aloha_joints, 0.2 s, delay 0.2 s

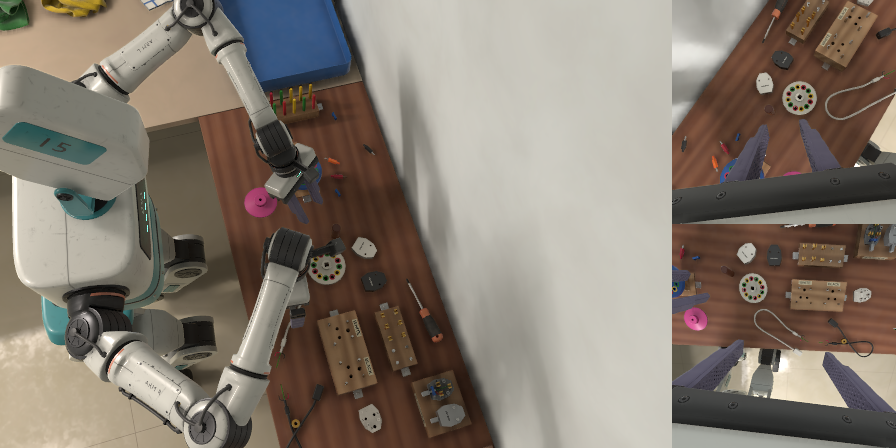R joints 119 45 -92 104 -65 102 -119, 410 -200 311, 0 0 -100, 0 -100 0, 128. L joints 116 25 -114 105 -82 54 33, 491 22 179, 26 -26 -93, -69 -72 0, 50. Torso joints 292. Base. Camera 366 -513 1514, 12 34 -93, 98 -19 6
[2.019, 0.437, -1.996, 1.827, -1.430, 0.942, 0.581, 0.39, 2.078, 0.787, -1.613, 1.818, -1.140, 1.787, -2.071, 1.00, 0.292, 0.000, 0.000, 0.000]

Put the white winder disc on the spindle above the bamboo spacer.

[1.850, 0.239, -2.040, 1.659, -1.522, 0.815, 0.537, 0.39, 2.078, 0.788, -1.613, 1.818, -1.140, 1.787, -2.071, 1.00, 0.292, 0.000, 0.000, 0.000]
